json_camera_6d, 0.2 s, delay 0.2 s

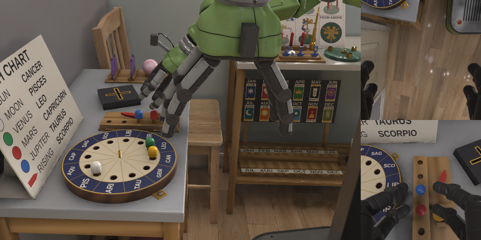R -77 -61 914, -63 67 39, 4 -48 88, 34, tips 18 -25 146, 18 25 147, -18 24 147, -18 -24 147. L 57 -1 464, -6 85 52, 99 -1 13, 126, tips 18 74 147, 18 -74 147, -18 -74 147, -18 74 147. Camera 474, 0 -88 -47
{"right": {"position": [-0.077, -0.061, 0.914], "rotation": [-0.773, -0.573, -0.271, 0.045, -0.476, 0.878], "gripper": 0.034, "thumb": [0.018, -0.025, 0.146], "index": [0.018, 0.025, 0.147], "middle": [-0.018, 0.024, 0.147], "ring": [-0.018, -0.024, 0.147]}, "left": {"position": [0.057, -0.001, 0.464], "rotation": [-0.113, -0.525, 0.844, 0.992, -0.008, 0.128], "gripper": 0.126, "thumb": [0.018, 0.074, 0.147], "index": [0.018, -0.074, 0.147], "middle": [-0.018, -0.074, 0.147], "ring": [-0.018, 0.074, 0.147]}}

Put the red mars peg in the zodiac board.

{"right": {"position": [-0.077, -0.056, 0.916], "rotation": [-0.773, -0.574, -0.270, 0.047, -0.476, 0.878], "gripper": 0.033, "thumb": [0.018, -0.025, 0.146], "index": [0.018, 0.025, 0.147], "middle": [-0.018, 0.024, 0.147], "ring": [-0.018, -0.024, 0.147]}, "left": {"position": [0.057, 0.000, 0.464], "rotation": [-0.113, -0.525, 0.843, 0.992, -0.008, 0.128], "gripper": 0.126, "thumb": [0.018, 0.074, 0.147], "index": [0.018, -0.074, 0.147], "middle": [-0.018, -0.074, 0.147], "ring": [-0.018, 0.074, 0.147]}}
